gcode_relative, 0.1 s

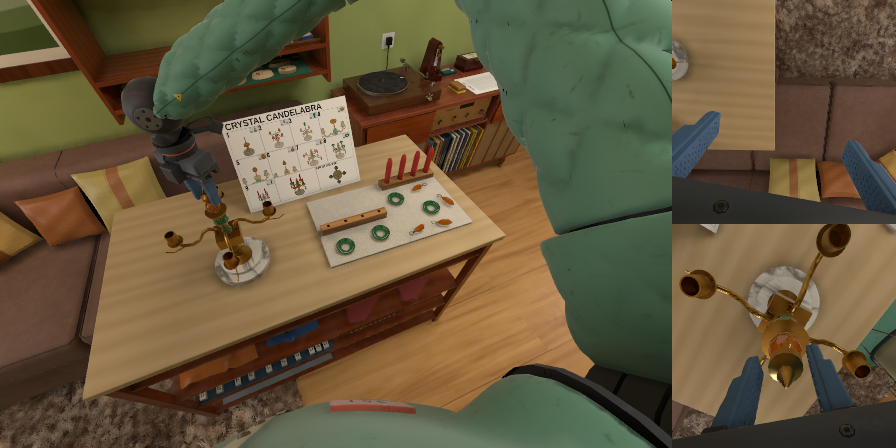R 613 167 282, 0 -1 -100, -58 -82 1, 40. L 539 598 556, 0 0 -100, 0 100 0, 110. Base. Head -9 50. Camera 137 -62 706, 63 -8 -78, -16 -99 -3

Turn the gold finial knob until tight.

T1 G91 G1 X0.0 Y0.0 Z0.0 A-0.1 B0.0 C7.1 S40.2
T2 G91 G1 X0.0 Y-0.5 Z0.2
